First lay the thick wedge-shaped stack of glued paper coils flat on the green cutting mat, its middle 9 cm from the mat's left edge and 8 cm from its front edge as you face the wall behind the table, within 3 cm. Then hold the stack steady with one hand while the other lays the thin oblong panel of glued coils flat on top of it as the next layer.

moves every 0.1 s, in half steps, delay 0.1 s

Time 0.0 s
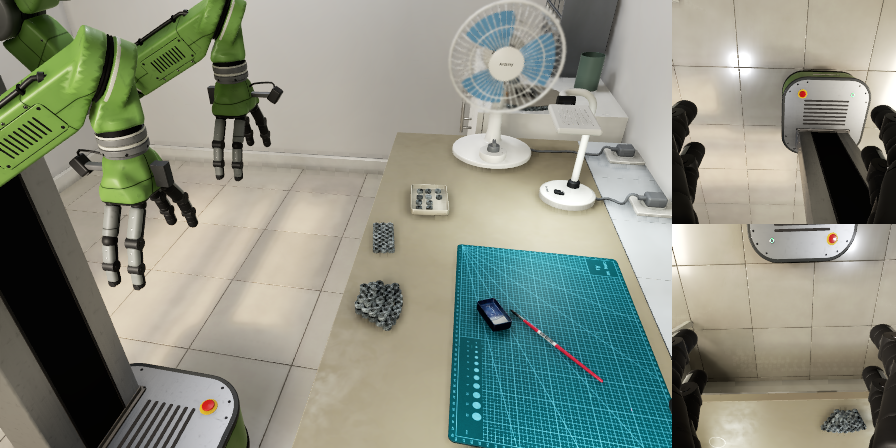C533 R430595394500600500523500597126t518426647i518574647m482574647r482426647e361560378 L451595468500600500477500403126t518574647i518426647m482426647r482574647e379560477

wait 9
Lt500499500i500501500m500501500r500499500
R503498496499494498500t500505500i500495500m500495500r500505500 L509496496496500497500t500494500i500506500m500506500r500494500
R507498492496488497500 L521492488495500494500t500489500i500512500m500512500r500488500
R515496486496478496500t500504500i500496500m500496500r500504500 L542486477490500489500t500489500i500511500m500511500r500489500
R522494478492468493500t500503500i500496500m500496500r500504500 L562482467483500484500t500491500i500511500m500511500r500489500
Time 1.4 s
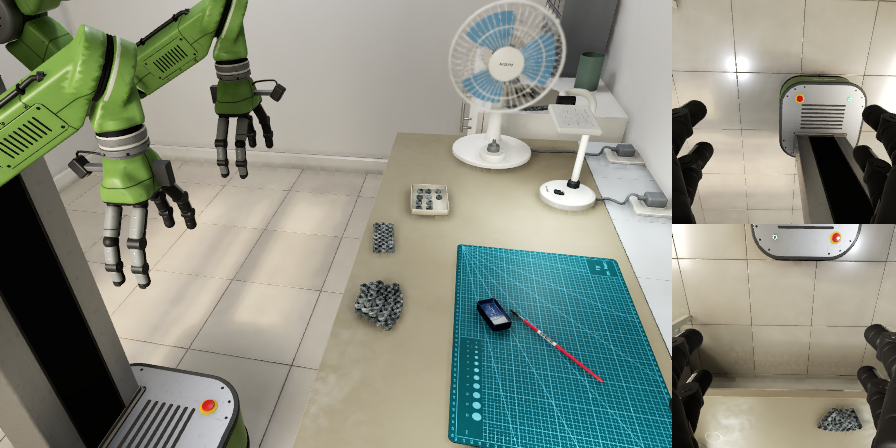C533 R431595393501600499518501598122t518431647i518569647m482569647r482431647e361560378 L453594466503600498477498403113t518565647i518435647m482435647r482564647e380560477

R531492469490458489500t500503500i500496500m500496500r500504500e513514505 L579474461479500479500t500494500i500511500m500511500r500489500e527510496
R538490463488450488500t500503500i500496500m500496500r500504500 L589470458477500476500t500495500i500511500m500511500r500489500
R540488460485444487500t500503500i500496500m500496500r500504500 L590466457476500474500t500495500i500511500m500511500r500489500
R498500501500500500500t500503500i500496500m500496500r500504500 L498500501500500500500t500493500i500511497m500511497r500489497
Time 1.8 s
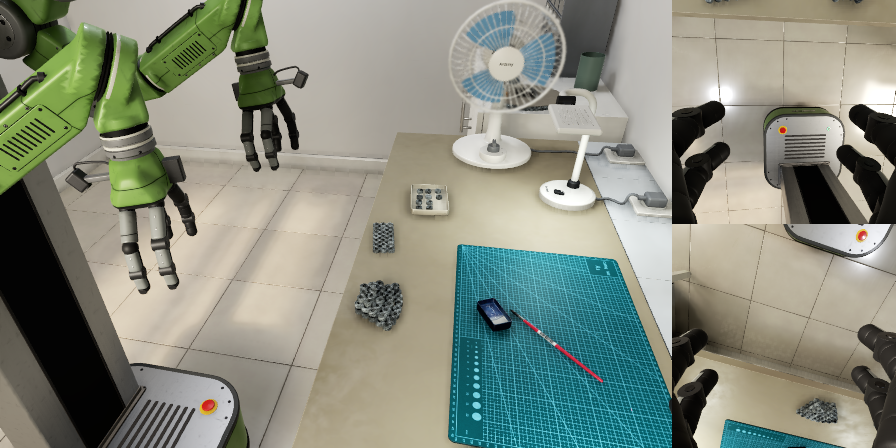C533 R437594388508600494493506600113t518435647i518564647m482564647r482436647e363562378 L467590459514598486476489404091t518556647i518449647m482449647r482551647e389561476

R497498499t500503500i500497500m500497500r500504500 Lt500492499i500511492m500511492r500489492
Rt500503500i500497500m500497500r500503500 Lt500491500i500512487m500512487r500488487
Rt500503500i500497500m500497500r500503500 L498498501t500491497i500512487m500512487r500488487
Rt500503500i500496500m500496500r500504500 Lt500491493i500504493m500504493r500496493
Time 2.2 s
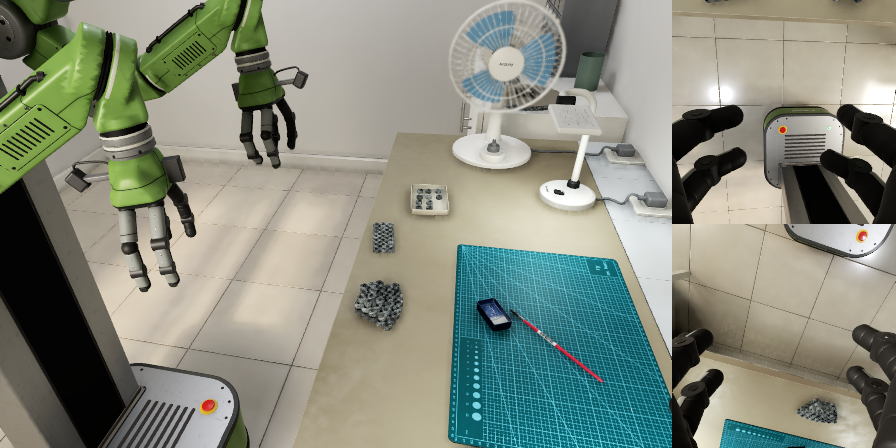C533 R437594388508600494492506599105t518439647i518560647m482560647r482441647e363562378 L467590459514598485476489404065t518546647i518465637m482465637r482535637e389561476

Rt500503500 Lt500491489i500503496m500503496r500497496
Rt500503500i500496500m500496500r500504500 Lt500489487i500503498m500503498r500497498
R498500501t500503500i500496500m500496500r500504500 Lt500491496i500503499m500503499r500497499
Rt500503500i500496500m500496500r500504500 Lt500494501i500511496m500511496r500489496
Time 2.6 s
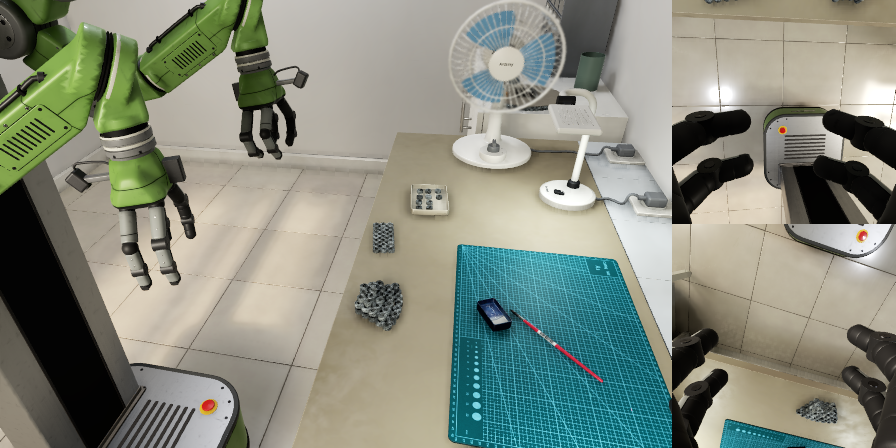C533 R437594388508600494492506599096t518443647i518555647m482555647r482445647e363562378 L467590459514598485476489404046t518532633i518470630m482470630r482530630e389561476

Rt500503500i500496500m500496500r500504500 Lt500503501i500501500m500501500r500499500
Rt500503500i500496500m500496500r500504500 Lt500501496
Rt500503500i500496500m500496500r500504500 Lt500499495
Rt500504500i500496500m500496500r500504500 Lt500499499i500501500m500501500r500499500
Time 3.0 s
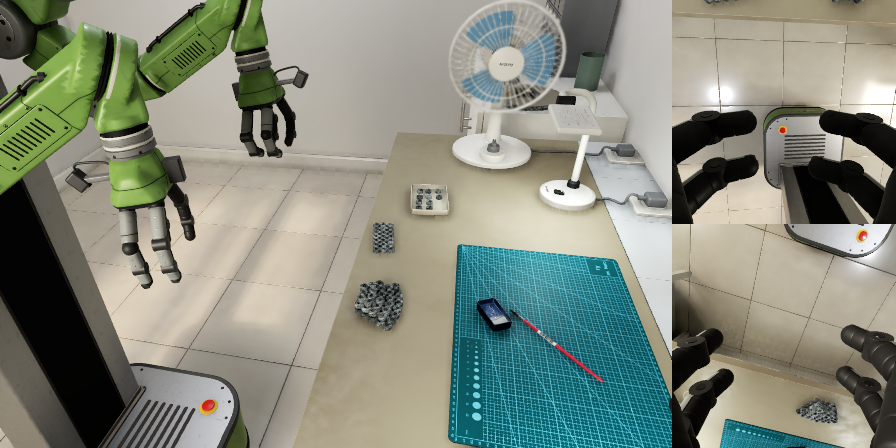C533 R437594388508600494492506599088t518447647i518551647m482551647r482450647e363562378 L467590459514598485476489404042t518531632i518473630m482473630r482527630e389561476

Rt500504500i500496500m500496500r500504500 Lt500495499i500510496m500510496r500490496
Rt500504500i500496500m500496500r500504500 Lt500499499i500499500m500499500r500501500
Rt500503500i500496500m500496500r500504500
Rt500503500i500496500m500496500r500504500
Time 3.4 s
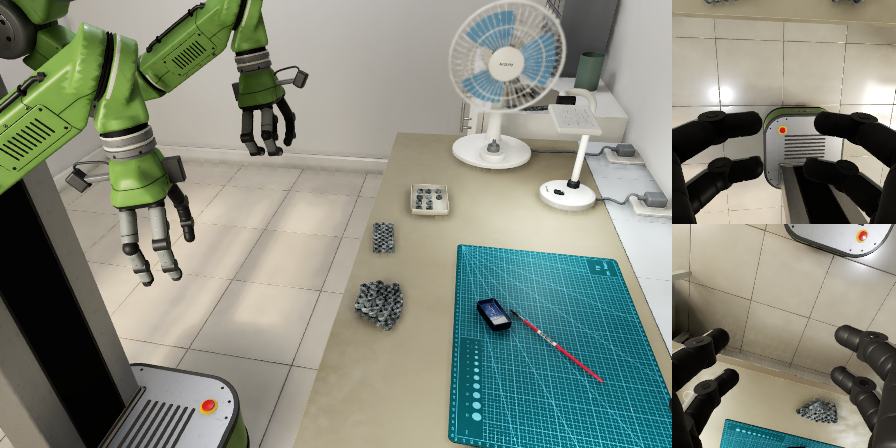C533 R437594388508600494492506599079t518452647i518546647m482546647r482454647e363562378 L467590459514598485476489404036t518528631i518476629m482476629r482524629e389561476

Rt500503500i500496500m500496500r500505500
Rt500504500i500495500m500495500r500505500
Rt500504500i500495500m500495500r500505500
Rt500504500i500495500m500495500r500505500
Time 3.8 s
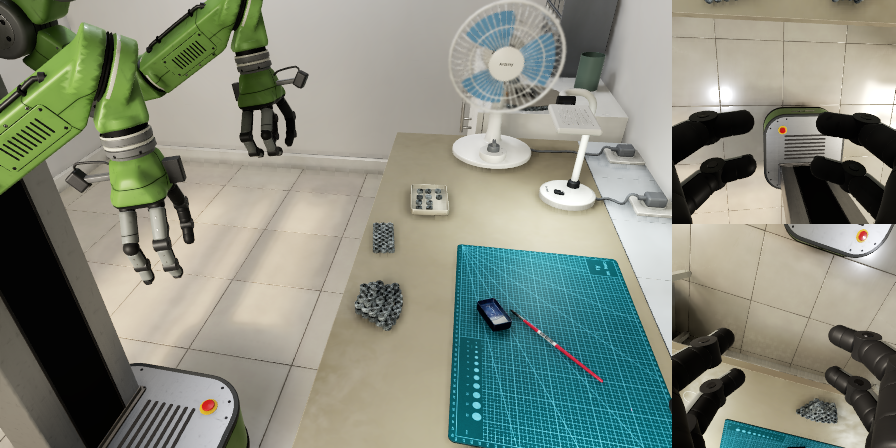C533 R437594388508600494492506599069t518456647i518541647m482541647r482460647e363562378 L467590459514598485476489404041t518529630i518472630m482472630r482528630e389561476

Rt500504500i500495500m500495500r500505500
Rt500505500i500495500m500495500r500505500
Rt500505500i500495500m500495500r500505500
Rt500505500i500495500m500495500r500505500
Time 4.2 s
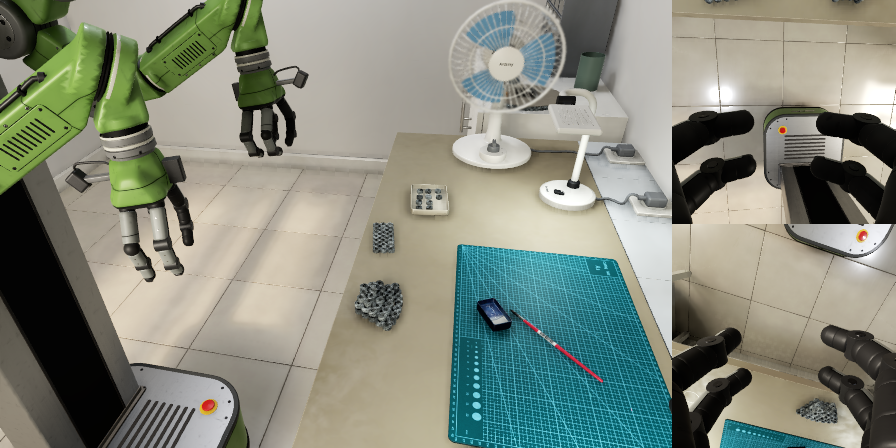C533 R437594388508600494492506599060t518460647i518536647m482536647r482465647e363562378 L467590459514598485476489404041t518529630i518472630m482472630r482528630e389561476

Rt500505500i500495500m500495500r500506500
Rt500505500i500494500m500494500r500506500
Rt500505500i500494500m500494500r500506500
Rt500506500i500494500m500494500r500506500
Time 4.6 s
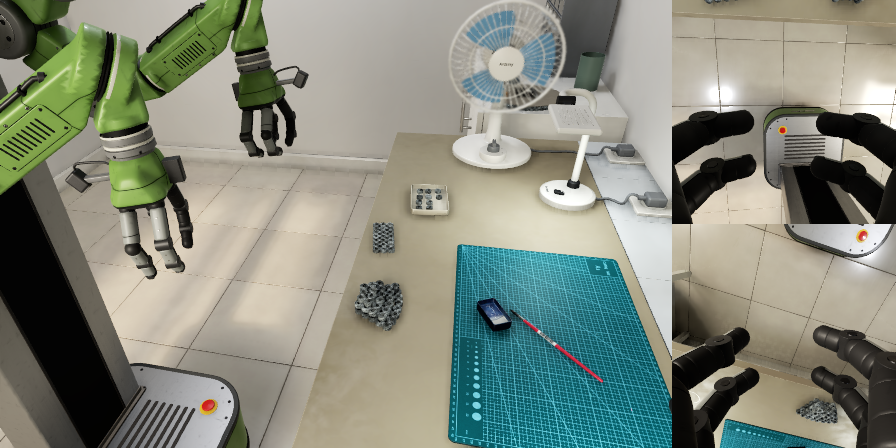C533 R437594388508600494492506599046t518468647i518529647m482529647r482472647e363562378 L467590459514598485476489404041t518529630i518472630m482472630r482528630e389561476

Rt500506500i500494500m500494500r500506500
Rt500506500i500494500m500494500r500506500
Rt500506500i500494500m500494500r500506500
Rt500506500i500494500m500494500r500506500
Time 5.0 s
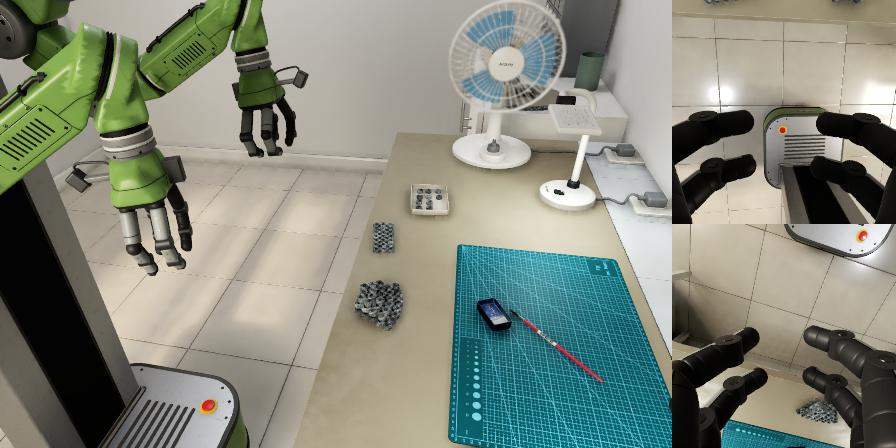C533 R437594388508600494492506599031t518475647i518522647m482522647r482479647e363562378 L467590459514598485476489404041t518529630i518472630m482472630r482528630e389561476

Rt500506500i500494500m500494500r500506500
Rt500506500i500494500m500494500r500506500
Rt500506500i500494500m500494500r500506500
Rt500506500i500494500m500494500r500506500
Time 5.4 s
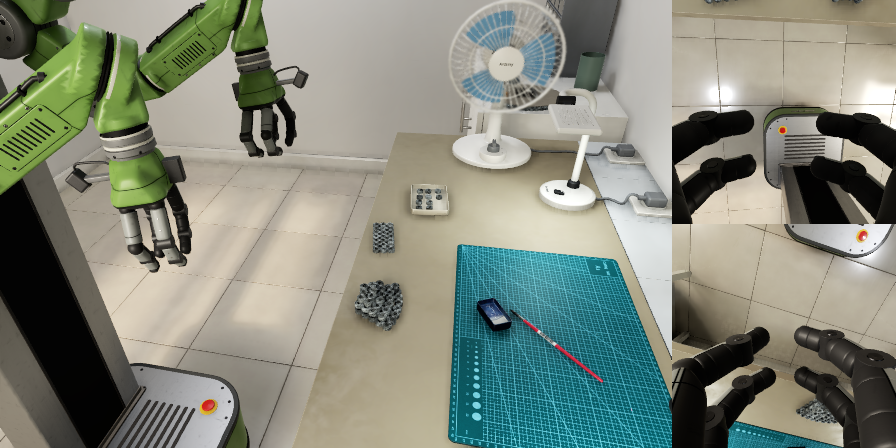C533 R437594388508600494492506599016t518483647i518515647m482515647r482486647e363562378 L467590459514598485476489404041t518529630i518472630m482472630r482528630e389561476

Rt500506500i500494500m500494500r500506500
Rt500506500i500494500m500494500r500506500
Rt500506499i500494499m500494499r500506499
R498500501500500500500t500506499i500495499m500495499 L499498498
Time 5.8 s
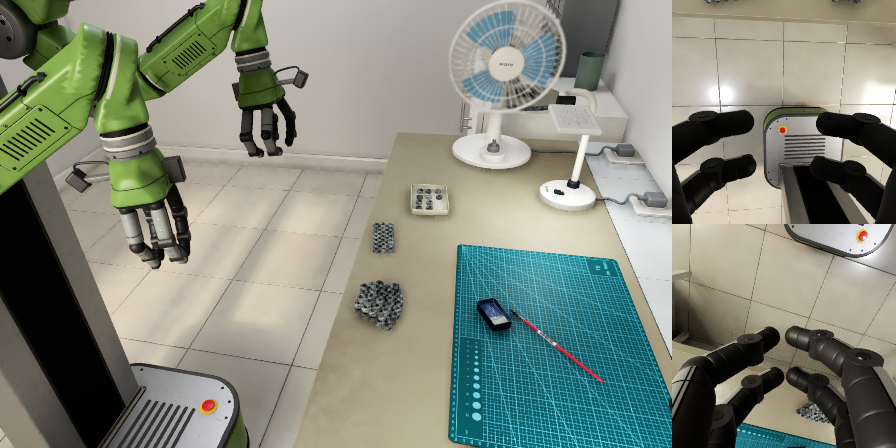C533 R437594388508600494492506599001t518491647i518508647m482508647r482493647e363562378 L467590459514598485476489404041t518529630i518472630m482472630r482528630e389561476

R501498497498496496500t500504498i500494497m500494497r500506497 L506498486499500498500
R505498493495490494500t500511495i500483492m500482491r500518491e497502499 L514494471496498496500e517518498
R512496488488482490500t500503498i500493497m500493497r500508497 L531492454493498490500
R518496482484474486500t500502499i500495498m500494498r500506498 L546486439488496486500
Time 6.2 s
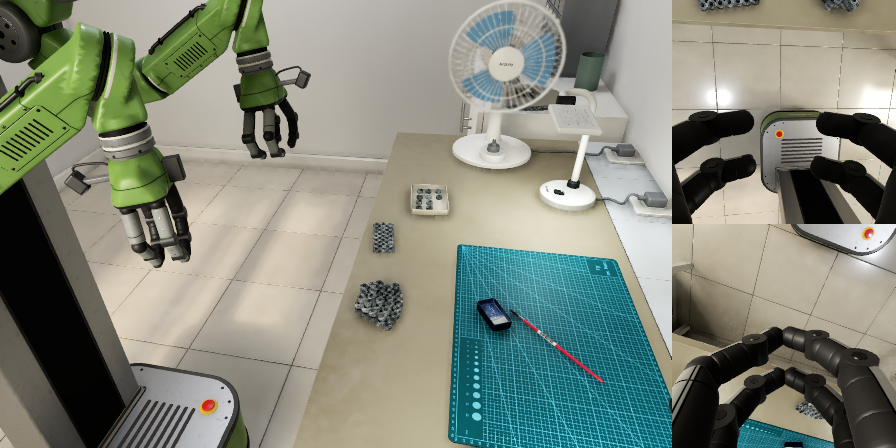C533 R438594387511599492488509599000t518494646i518505646m482506646r482495646e363563378 L470590455516597484476488404041t518529630i518472630m482472630r482528630e391562476

R525492474479464481500m500495498 L560480428487496482500
R529492468476456478500i500496498r500506497 L565478425484498481500
R534488465471450478500 L570476425482498478500
R535484463470450479500r500505497 L568474426481498476500
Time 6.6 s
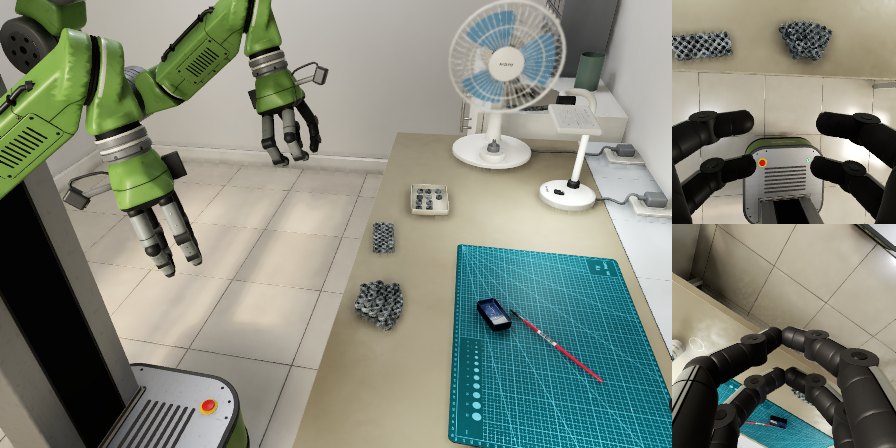C533 R444592381527595483464527590000t518493646i518505646m482507647r482494647e360566378 L483586440528593475476482405041t518529630i518472630m482472630r482528630e399566473

R537480462470448484500 L567470424481500476500
R539476461467448487500t500502499 L566468422479502475500
R540472460465448493500m500495498r500505498 L565468423476502474500
R539466458464448495500 L562468422475504472500
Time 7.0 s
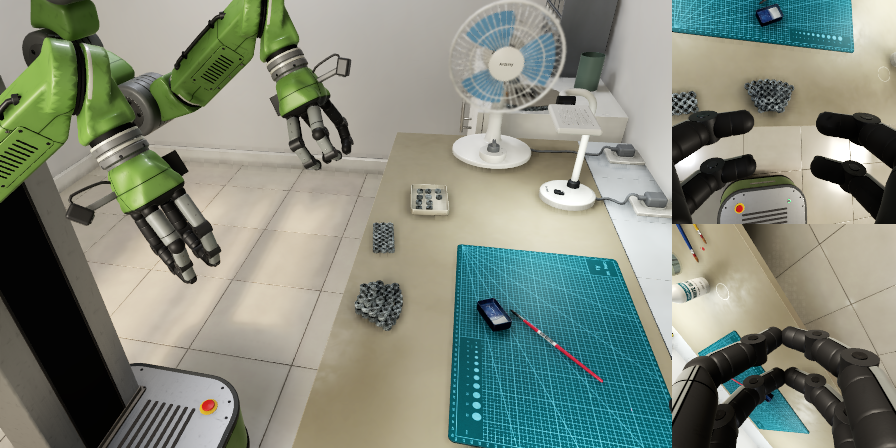C533 R453588373544586476439549563000t518493646i518505646m482506647r482494646e358569378 L497580424542583463473473408041t518529630i518472630m482472630r482528630e408568470

R541460457463448498500 L559468421475506472500
R541456457462448499500m500496498 L558468420473508469500
R541452457461450502500 L557466421470510466500
R539448458462452503500 L555466421466510463500
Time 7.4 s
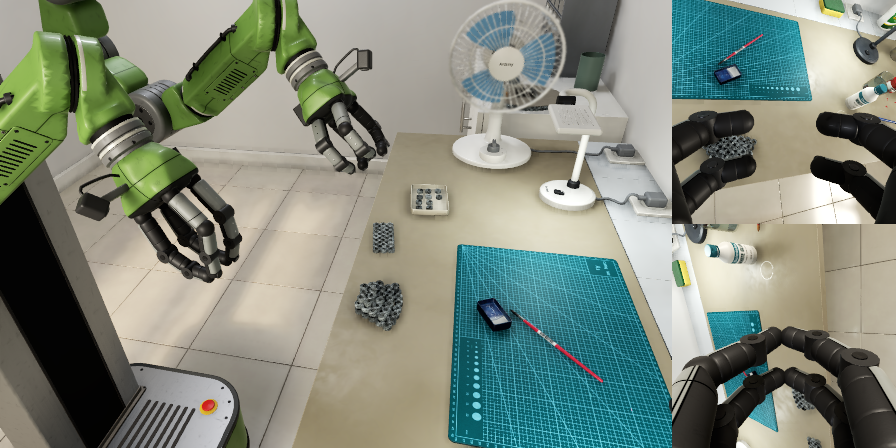C533 R462580364554579473423560523000t518492646i518505646m482506647r482494646e361569379 L510573407554566448462464415041t518529630i518472630m482472630r482528630e414571466

R540442460460454504500r500505498 L551464432462510459500
R542438459458454505500m500496498 L548462443460508455500
R542434459457456508500 L539456461458504452500
R542430459455456509500i500496498 L530452479458500452500
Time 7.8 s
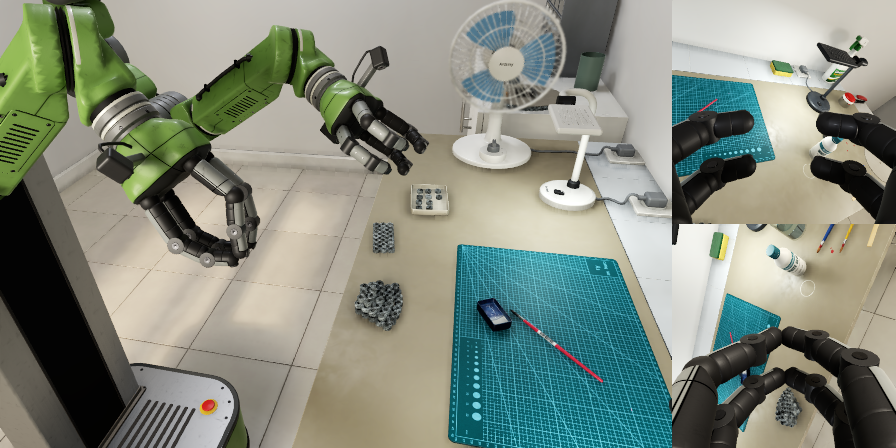C533 R471568355561574470420557480000t518492646i518505646m482507646r482494646e368565379 L521565393564534431446456428041t518529630i518472630m482472630r482528630e417576464

R539424458455458509500r500504498 L520448499458494452500
R539422461456460511500 L515444517459486453500
R539420461456462511500 L512442532459474458500
R538420463456464511500 L512446543461468466500
